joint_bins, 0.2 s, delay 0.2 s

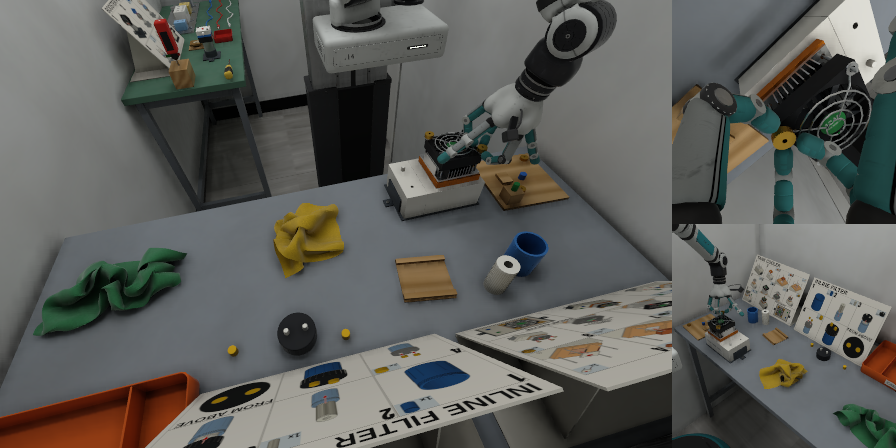R joints -23 34 104 -8 58 -150, 499 159 150, -20 -21 -96, -98 5 19, 24, tips 0 -20 132, 113 -37 129, 12 16 133, -12 16 133, -113 -37 129. Torso joints 774. Base. Camera 979 -234 578, -64 9 -76, 20 98 -6

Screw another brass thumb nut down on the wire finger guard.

128 128 128 128 128 128 22 128 128 127 127 129 129 128 128 127 128 128 127 129 128 129 128 128 128 128
